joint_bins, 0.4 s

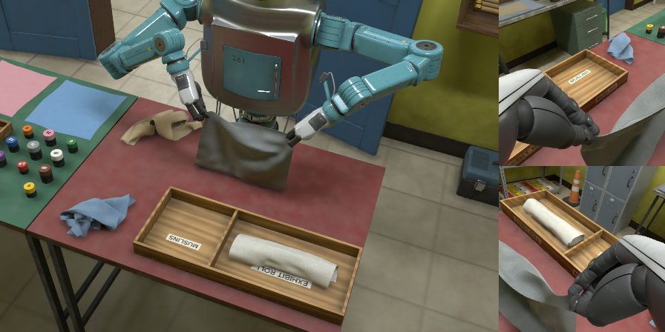R joints 75 32 -44 121 68 -90 64, 471 -46 991, -23 40 -89, 94 32 -10, 0, tips 13 44 122, 21 56 125, 4 53 124. L joints 128 69 -111 111 118 -51 23, 484 213 991, -29 -46 -84, -91 39 11, 0, tips 13 -46 124, 22 -48 125, 4 -50 127. Torso joints 212. Base. Camera 1644 384 2025, -69 -17 -70, -29 95 6

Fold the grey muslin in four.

122 126 123 110 121 137 116 0 128 128 128 128 128 128 128 128 128 115 115 126 112 125 138 129 1 128 128 128 128 128 128 128 128 128 128 128 128 128
